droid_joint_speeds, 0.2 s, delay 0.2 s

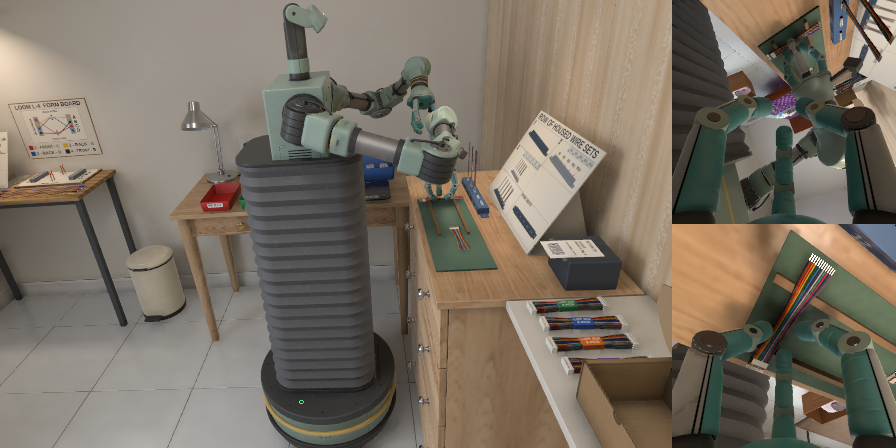R joints 73 19 -81 106 -146 121 -47, 440 -34 984, 0 0 -100, 0 -100 0, 26, tips 0 -21 147, 18 10 147, -18 10 147. L joints 56 50 -34 122 -106 102 35, 406 135 1162, 0 -70 -71, 100 1 0, 26, tips 0 21 147, 18 -11 146, -18 -10 146. Torso joints 467. Base. Camera 228 -1411 1588, -9 89 -45, 99 5 -9

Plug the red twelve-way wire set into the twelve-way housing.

[0.00, 0.00, 0.00, -0.01, 0.00, -0.01, 0.00, 0.82, 0.000, 0.000, 0.000, 0.000, 0.000, 0.000, 0.000, 0.000, 0.000, 0.00, 0.00, 0.00, 0.00, 0.00, 0.00, 0.00, 0.81, 0.000, 0.000, 0.000, 0.000, 0.000, 0.000, 0.000, 0.000, 0.000, 0.000, 0.000, 0.000, 0.00]
